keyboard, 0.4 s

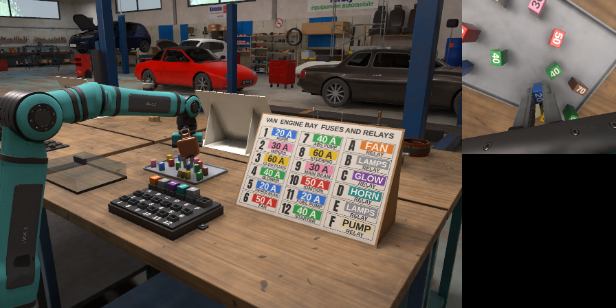R -164 439 1348, 0 100 0, 100 0 4, 13. Base. Camera 483, 0 28 96, 100 1 0

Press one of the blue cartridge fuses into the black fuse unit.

> a35 r58 s77 q14 x13
